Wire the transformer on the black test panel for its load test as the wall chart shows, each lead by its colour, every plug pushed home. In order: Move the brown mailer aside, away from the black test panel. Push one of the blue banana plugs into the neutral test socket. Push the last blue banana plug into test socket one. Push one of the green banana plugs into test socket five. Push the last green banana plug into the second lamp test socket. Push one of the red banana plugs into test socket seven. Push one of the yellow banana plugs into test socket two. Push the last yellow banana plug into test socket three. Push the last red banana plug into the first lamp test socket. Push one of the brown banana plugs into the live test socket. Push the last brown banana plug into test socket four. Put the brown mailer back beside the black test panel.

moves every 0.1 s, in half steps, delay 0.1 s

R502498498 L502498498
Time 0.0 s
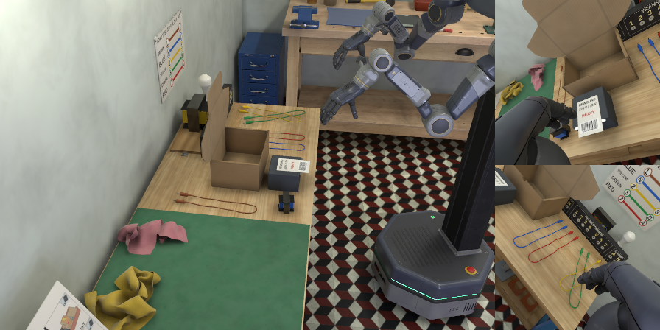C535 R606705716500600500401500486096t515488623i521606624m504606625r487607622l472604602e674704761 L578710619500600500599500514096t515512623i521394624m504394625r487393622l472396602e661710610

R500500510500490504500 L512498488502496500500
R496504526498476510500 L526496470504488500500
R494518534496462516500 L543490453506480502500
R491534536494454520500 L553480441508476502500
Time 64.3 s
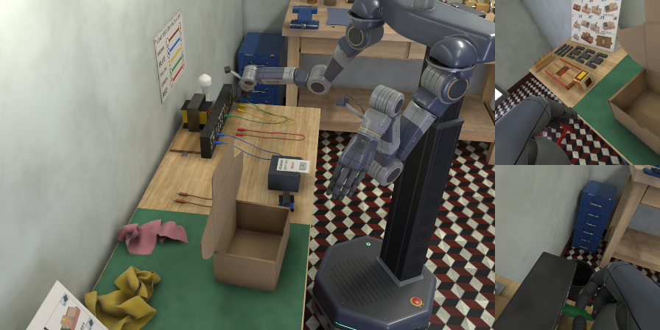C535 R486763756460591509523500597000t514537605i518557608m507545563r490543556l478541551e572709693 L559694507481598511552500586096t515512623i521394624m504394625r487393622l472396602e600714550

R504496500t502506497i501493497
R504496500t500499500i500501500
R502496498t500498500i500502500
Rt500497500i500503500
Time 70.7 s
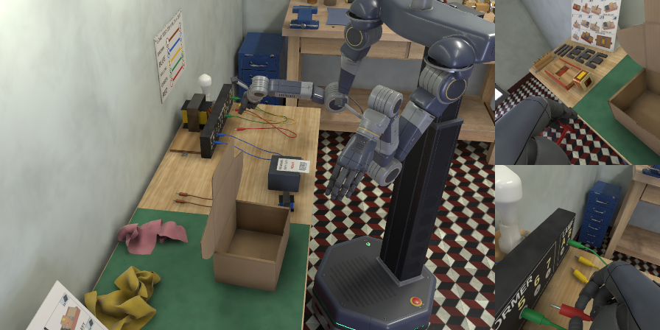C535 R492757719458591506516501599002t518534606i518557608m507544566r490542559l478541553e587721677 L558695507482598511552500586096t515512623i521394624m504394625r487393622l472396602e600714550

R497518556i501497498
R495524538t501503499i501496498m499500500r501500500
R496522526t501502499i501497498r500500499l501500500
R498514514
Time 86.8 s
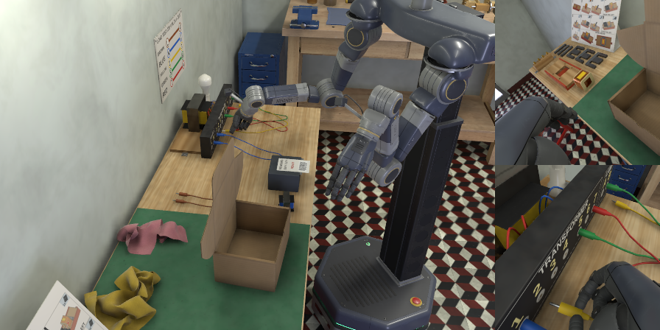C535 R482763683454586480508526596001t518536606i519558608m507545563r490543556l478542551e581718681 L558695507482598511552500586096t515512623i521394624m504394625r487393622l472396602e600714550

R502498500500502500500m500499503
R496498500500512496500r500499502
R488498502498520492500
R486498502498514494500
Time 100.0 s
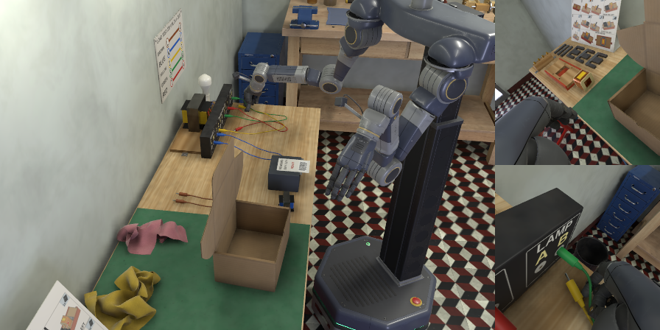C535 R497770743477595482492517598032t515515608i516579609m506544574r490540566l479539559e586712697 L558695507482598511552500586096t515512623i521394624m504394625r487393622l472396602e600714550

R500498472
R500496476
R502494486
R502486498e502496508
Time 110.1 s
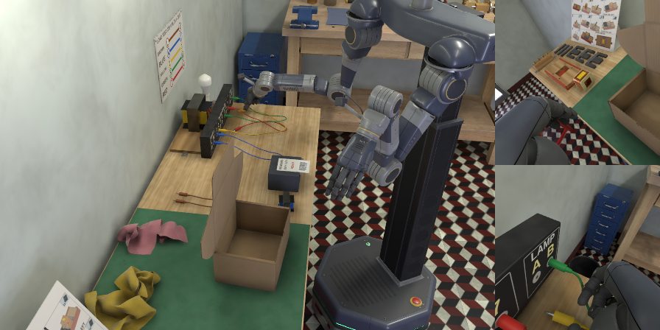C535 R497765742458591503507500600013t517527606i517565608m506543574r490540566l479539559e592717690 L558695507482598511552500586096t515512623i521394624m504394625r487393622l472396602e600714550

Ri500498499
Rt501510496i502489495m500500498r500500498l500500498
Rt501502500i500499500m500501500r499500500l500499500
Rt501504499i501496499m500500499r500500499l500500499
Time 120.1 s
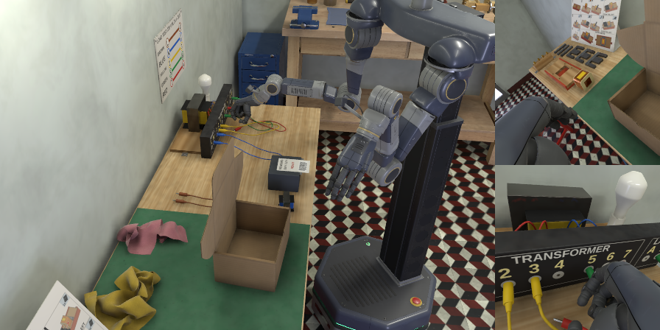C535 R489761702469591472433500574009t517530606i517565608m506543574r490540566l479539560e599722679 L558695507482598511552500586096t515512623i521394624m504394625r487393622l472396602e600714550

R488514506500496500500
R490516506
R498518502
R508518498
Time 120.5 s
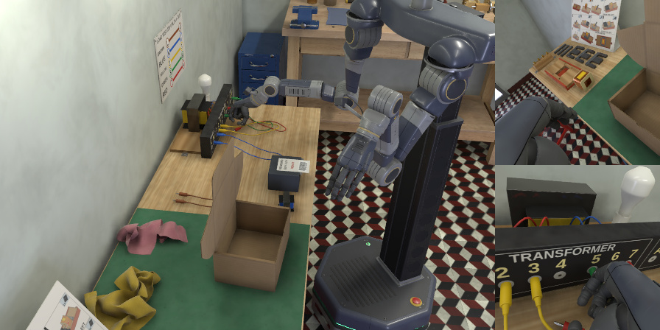C535 R487765703470591471432500573009t517530606i517565608m506543574r490540566l479539560e598721682 L558695507482598511552500586096t515512623i521394624m504394625r487393622l472396602e600714550

R516522494e506510468
R518524496r499500500e507510464
R518524498e506506474
R512522504e502504486
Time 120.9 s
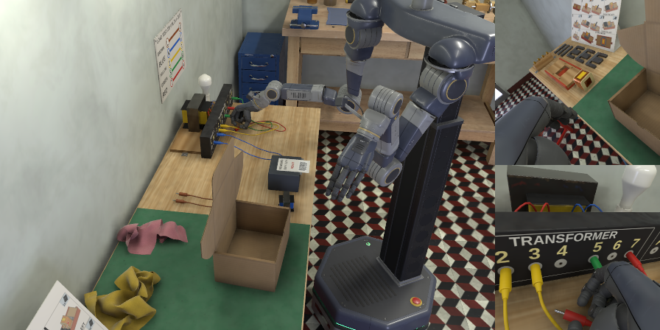C535 R489769701469591472431499573009t517530606i518564608m506543574r490540566l479539560e599723675 L558695507482598512552500586096t515512623i521394624m504394625r487393622l472396602e600714550

R508522508e498502492
R506514508t500500501i500501500
hold
hold
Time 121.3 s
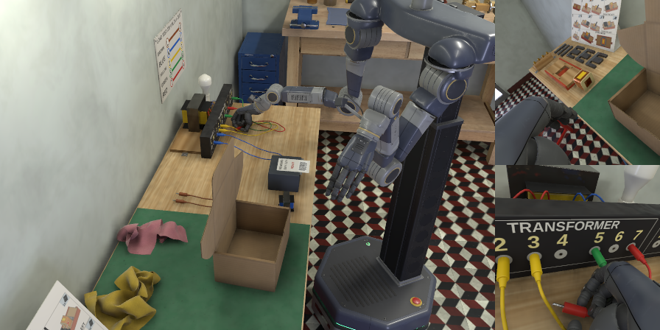C535 R490772702469591472431500573008t518530606i518563608m506544574r490540566l479539560e599723674 L558695507482598512552500586096t515512623i521394624m504394625r487393622l472396602e600714550

Rr501500500
Rt499499500
R502502504t499505500i500495500
R500502502
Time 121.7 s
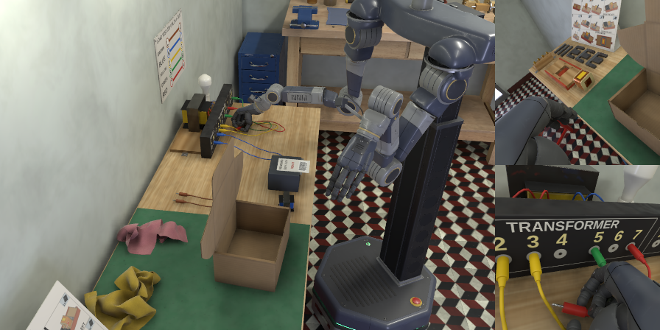C535 R490772702470591472432500573007t518531606i518563608m506544574r490540566l479539560e599723674 L558695507482598512552500586096t515512623i521394624m504394625r487393622l472396602e600714550

R500502498t499504500
Rt499502500i500499500
Rt500499499i501498499
Rt500502498i501495498m500500498r499500498l500501498
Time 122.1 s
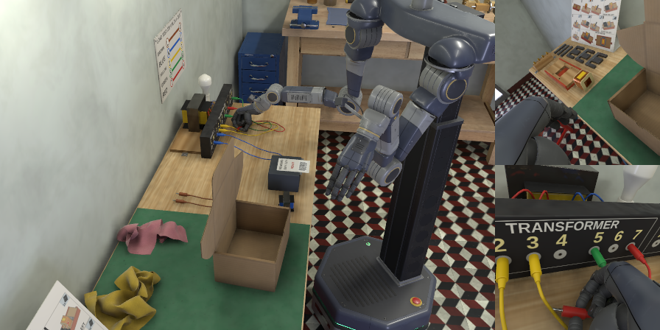C535 R490772702469591472432500573002t518534607i518560608m506544574r491540566l479539560e599723674 L558695507482598511552500586096t515512623i521394624m504394625r487393622l472396602e600714550

Rt500505497i501492496m500500497r500500497l501500497
Rm500500497l501501497
Rt500506497i501493497m500500497r500500497l501501497
Rm500500497r500500497
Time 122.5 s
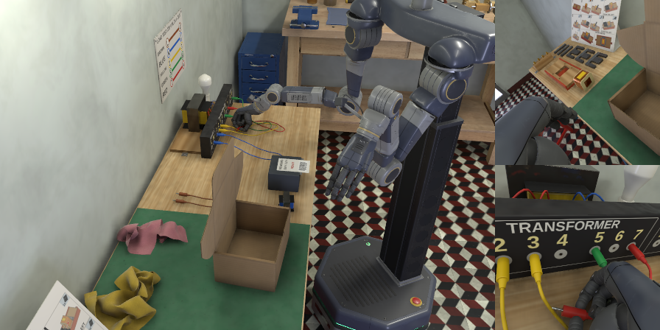C535 R490772702470591472432500573001t518534606i519557607m506544571r490540563l479540557e599723674 L558695507482598511552500586096t515512623i521394624m504394625r487393622l472396602e600714550

R502498500m500500497l500500498
R502490500m500500497r500500497l500500498
R504476500
R504458502t500507497i501493497m500500497r500500497l500501498
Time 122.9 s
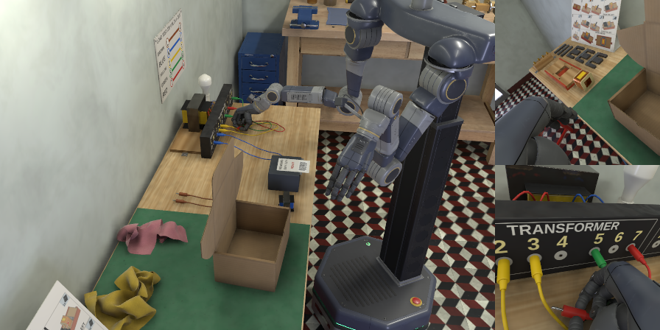C535 R490771702470591471432501573001t518534606i519557607m506544567r491540560l479540554e599723674 L558695507482598511552500586096t515512623i521394624m504394625r487393622l472396602e600714550

R510448508502506502500
R522450520504518504500m500500497r499501498l500501498
R529462534508532506500
R529478554512546506500
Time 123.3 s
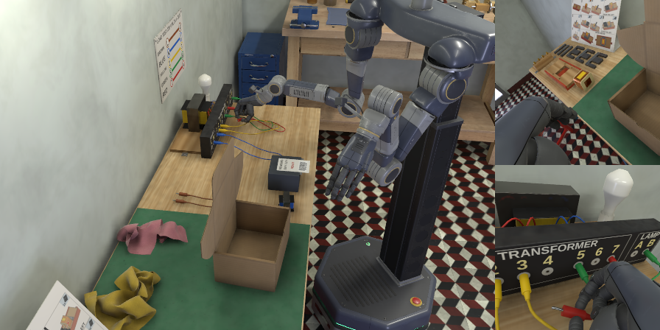C535 R493761705465591476439497579001t518535606i519557607m506544564r490541557l479541552e600723671 L558695507482598511552500586096t515512623i521394624m504394625r487393622l472396602e600714550

R525490568514556504500m500501499r500501499
R519496576516560504500
R513498580518562502500
R511500580518562500500
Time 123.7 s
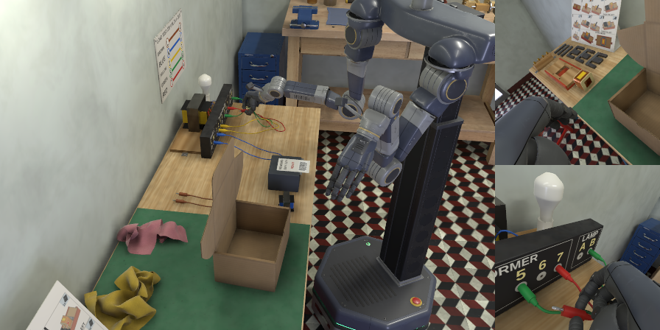C535 R497759721458591503477486596001t518535606i519557607m506545563r490542557l478541551e600724668 L558695507482598511552500586096t515512623i521394624m504394625r487393622l472396602e600714550

R507498580520562498500r500501499
R499500578518560496500
R491502570516554496500
R483508556512540498500
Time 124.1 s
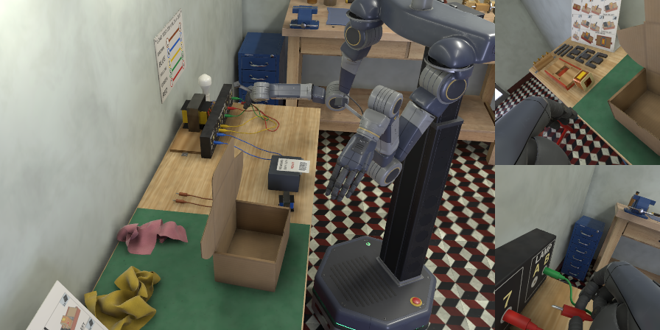C535 R497760741470588535525471593001t518534606i519557607m506545563r490543556l478541551e583718683 L558695507482598511552500586096t515512623i521394624m504394625r487393622l472396602e600714550

R479512540506526498500
R482518524502512498500
R488518510
R496510502
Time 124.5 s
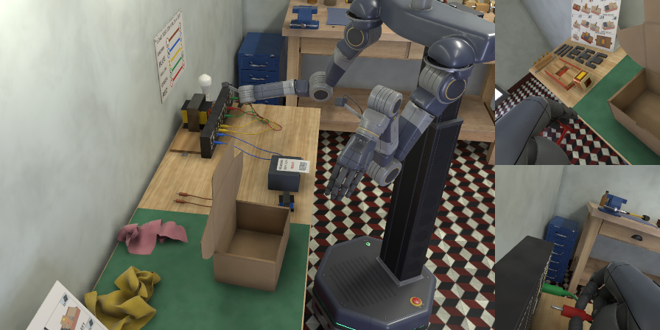C535 R493763748475587542536468588001t518534606i519557607m506545563r490543556l478541551e573713687 L558695507482598511552500586096t515512623i521394624m504394625r487393622l472396602e600714550

hold
hold
hold
R494498502
R486496502500498500500
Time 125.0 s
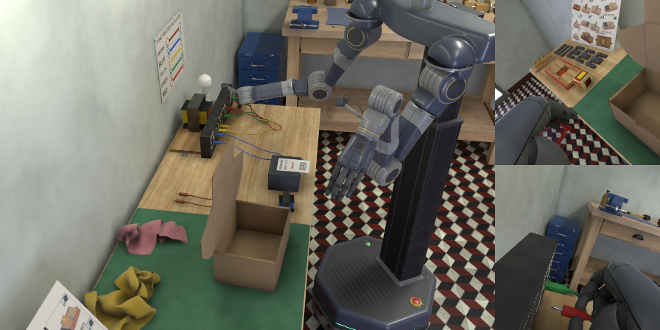C535 R492764748475588541535468588001t518534606i519557607m506545563r490543556l478541551e571712687 L558695507482598511552500586096t515512623i521394624m504394625r487393622l472396602e600714550

R484496502
R488498502
R490498502
R492498502
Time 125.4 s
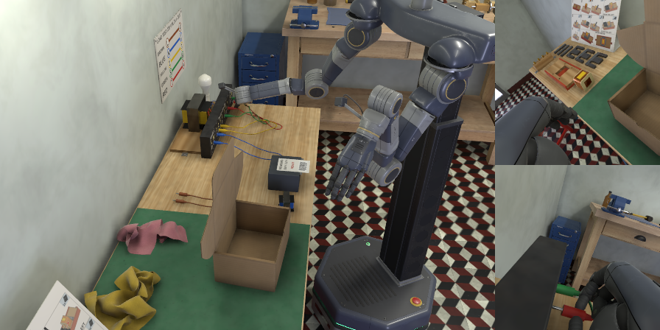C535 R489764748475588541535468588001t518534606i519557607m506545563r490543556l478541551e568711687 L558695507482598511552500586096t515512623i521394624m504394625r487393622l472396602e600714550

hold
R498496498
R498498498
hold
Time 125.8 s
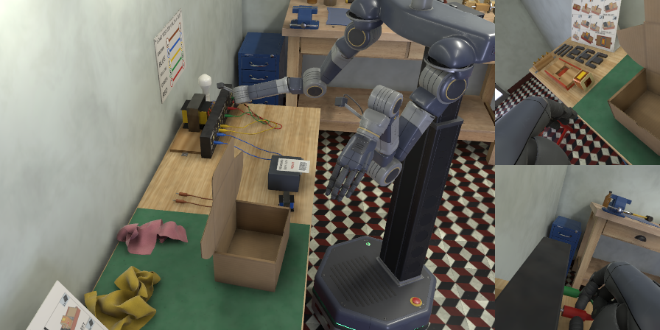C535 R488764749475588541535468588001t517535606i519557607m506545563r490543556l478541551e566710688 L558694507482598511552500586096t515512623i521394624m504394625r487393622l472396602e600714550

hold
R498496500498498500500t502510496i502491496
R496496500494498500500t503517491i504484491m500500501r500500501l500500501
R490498500t504524484i505479484
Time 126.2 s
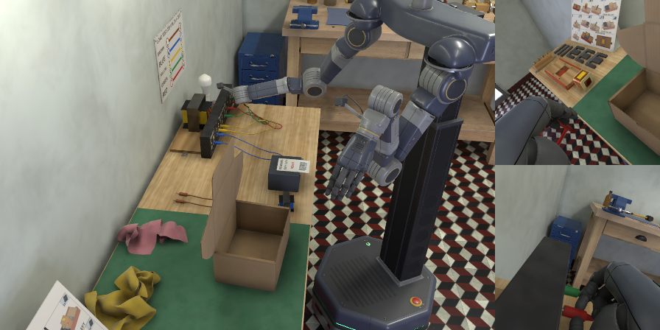C535 R488764749475588540534470589001t517535606i519556608m506545563r490543556l478541551e566710688 L558695507482598511552500586096t515512623i521394624m504394625r487393622l472396602e600714550

R484496498i505479484
R480494498t504524484i505478484m500500499r500501499l500500499
R478494498
R476492498
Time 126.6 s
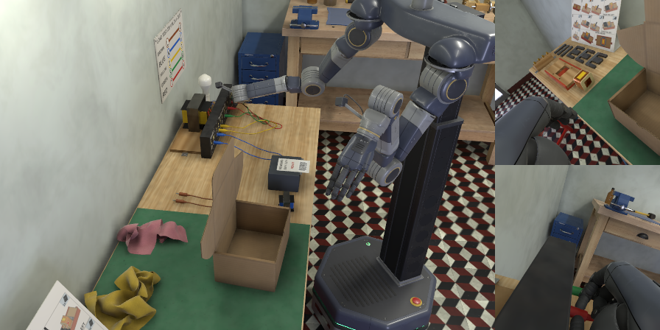C535 R486764749476589539535471589000t516536605i519556607m506545563r490543556l478541551e563708688 L558694507482598511552500586096t515512623i521394624m504394625r487393622l472396602e600714550

R472492498
R470494498
R470494498
hold
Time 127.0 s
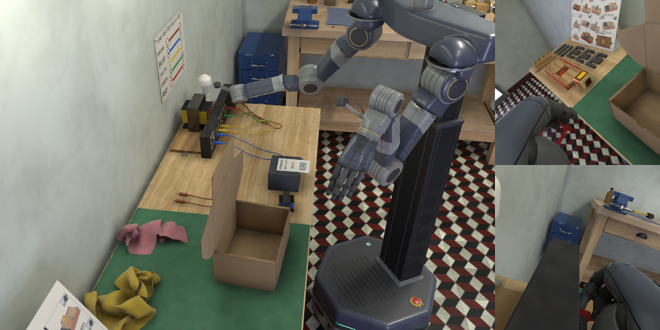C535 R485764749476589539536471589000t513537605i519557608m506545563r490543556l478541551e561706688 L559694507482598512552500586096t515512623i521394624m504394625r487393622l472396602e600714550

hold
R474494498
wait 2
R490496498t505512494i503487493
R502498500t501500500i500499500
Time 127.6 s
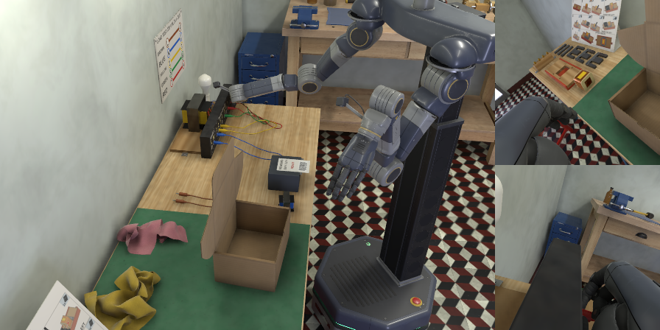C535 R484764749476589539536471589000t512538604i519557608m506545563r490543556l478541551e560706688 L559694507481598511552500586096t515512623i521394624m504394625r487393622l472396602e600714550

R502500500500498500500t500499500i500501500
Rt500497500i500502499
Rt500496500i500502499
R504498498500498500500t500496501i500502499
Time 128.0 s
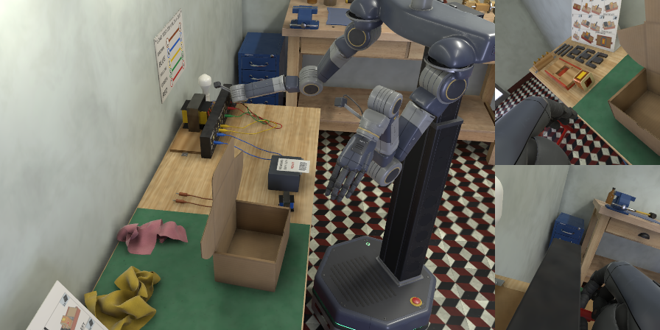C535 R484764749475589539535471589002t512535605i518560608m506545563r490543556l478541551e562708688 L558695507482598511551500586096t515512623i521394624m504394625r487393622l472396602e600714550

R512496500500488502500t500498500
R520496498500476506500i500501500
R524496498500472508500
R524496498500474506500
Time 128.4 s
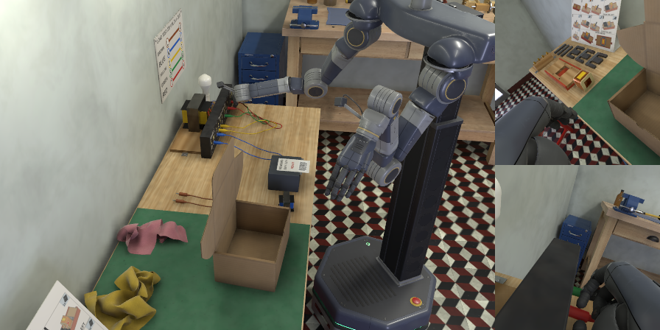C535 R487764748468588535525472593006t512533605i518562607m506545563r490543556l478541551e574714687 L558695507482598511552500586096t515512623i521394624m504394625r487393622l472396602e600714550

R514496498500484504500i500501500m500500501r500499501l500500501
Rt502500500m500499505r500500503
Rt504499501m500500506r500498506l501498505
Rm500500506r500499504l501499503
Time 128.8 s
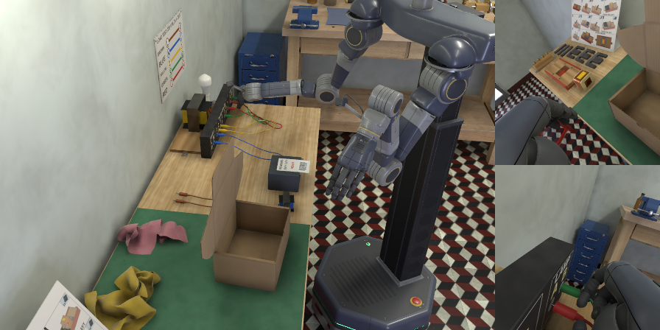C535 R489763748463587531516473595006t513532605i518563607m506544566r490543558l478541552e579716686 L558695507482598511552500586096t515512623i521394624m504394625r487393622l472396602e600714550

Rt503503501i500496500m500500507r500498507l501498507
Rt502504501
Ri500496501
Rt501498500i501495500
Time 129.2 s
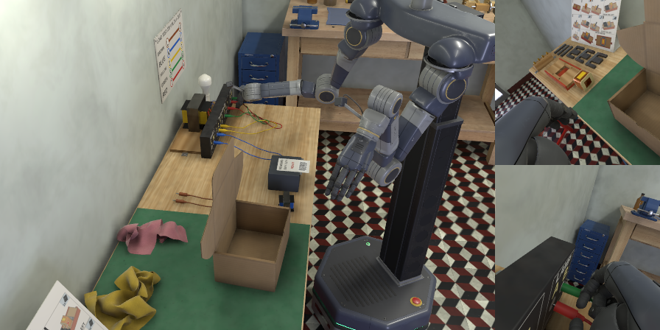C535 R489763748463587531516473595002t517534606i518559608m506544573r490540565l479539559e579716686 L558695507482598511552500586096t515512623i521394624m504394625r487393622l472396602e600714550

Ri501495500m500500501
Ri500495500
Rt500502499i500498499
Rt501507497i501495496m500500497r500500498l500501498
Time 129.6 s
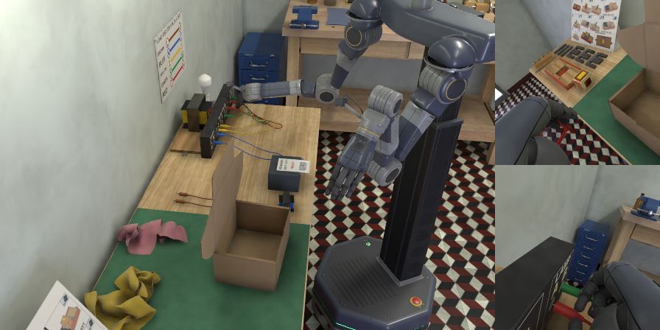C535 R489763748463587532516473595003t517532606i519555608m506544574r490540566l479539559e579716686 L558695507482598511552500586096t515512623i521394624m504394625r487393622l472396602e600714550

R500498498t501508496i501494495r500500497l501500497
R492498498t501507497i501494496m500500497l501500497
R484496498t501508497i502492496m500500497r500500497l501501497e482488514
R478494498t502509496i502490495m500500497r500500497l501500498
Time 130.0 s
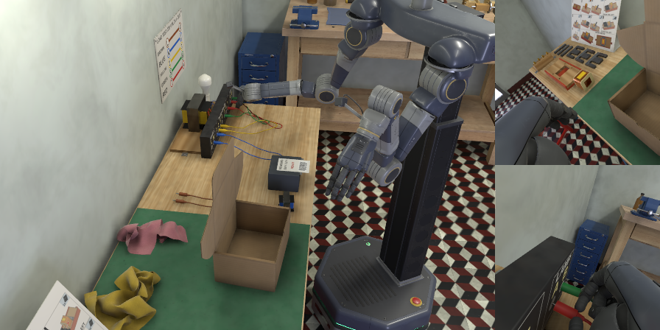C535 R488764748463587532516473595000t517534606i519556607m507544571r490540563l479539557e579716687 L558695507482598511552500586096t515512623i521394624m504394625r487393622l472396602e600714550

R474494500t503510495i502488494m500500497l500500498
R470496498t504512494i502487492m500500497r500500497l500500498
R472496498t504513493i502484490m500500497l500500498
Rt505515492i502483487m500500497r499501497l500501498
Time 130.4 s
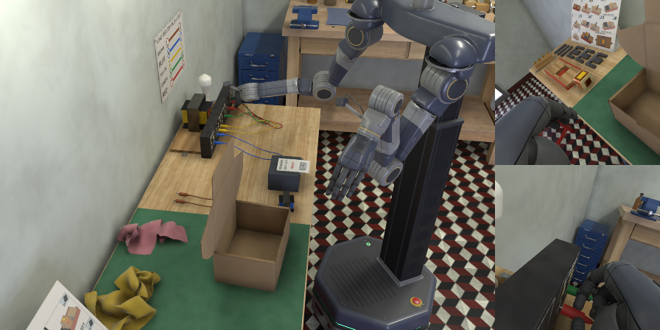C535 R485763749464587532517473595000t515535605i520557609m507544567r491540560l479540554e574713689 L558694507482598511552500586096t515512623i521394624m504394625r487393622l472396602e600714550

Ri503482487m500500497l500501498
R486496494i504482488
Ri504483488m500501498r500501499l500501499
hold
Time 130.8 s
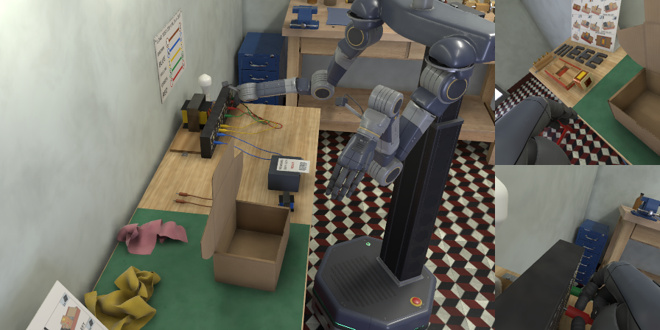C535 R485763749464588532517473595000t516535605i518557608m507544563r490542557l478541551e574713689 L558694507482598511552500586096t515512623i521394624m504394625r487393622l472396602e600714550

hold
R494496498t503508497i502491495
R502498502t500499500i500499500m500499501
Rt500498500i500501500
R500498500t500497501i500503500
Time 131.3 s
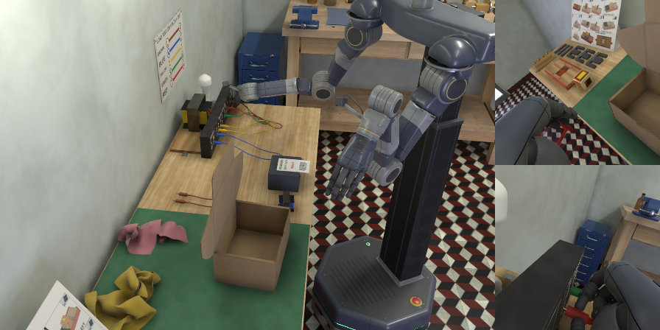C535 R485763749463587532516473595001t515534605i518557609m507544564r490542557l478541551e575714688 L558695507482598511551500586096t515512623i521394624m504394625r487393622l472396602e600714550

Rt500496501i500504499r500499500
R504500500t500497500
R512500498t500500499i499503500r500500501l500499501
R522498496t501501500i499502500m500500505r500499502l500498504
